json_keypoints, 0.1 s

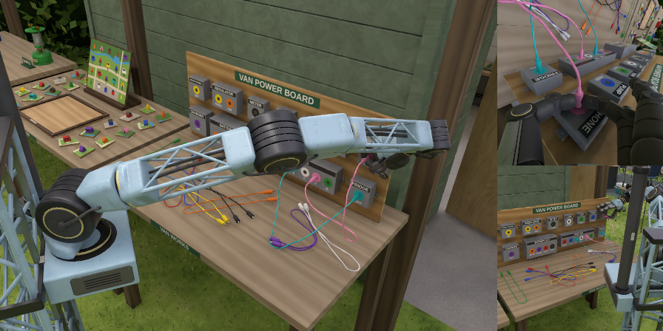R 922 76 265, -15 75 -65, -36 57 74, 6, tips 0 -18 158, 30 95 176, 0 11 161, -30 95 176. Base. Camera 178 -888 985, 29 79 -54, 94 -34 1
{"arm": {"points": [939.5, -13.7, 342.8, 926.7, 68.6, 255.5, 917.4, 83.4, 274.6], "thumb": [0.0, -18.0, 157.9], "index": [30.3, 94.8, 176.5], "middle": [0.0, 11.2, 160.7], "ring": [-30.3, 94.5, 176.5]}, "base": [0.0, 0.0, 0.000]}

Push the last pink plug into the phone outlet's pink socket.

{"arm": {"points": [937.1, -14.0, 342.5, 923.2, 70.0, 257.4, 916.0, 81.4, 272.2], "thumb": [0.0, -18.0, 157.4], "index": [30.3, 93.9, 176.4], "middle": [0.0, 9.7, 160.7], "ring": [-30.3, 93.8, 176.4]}}
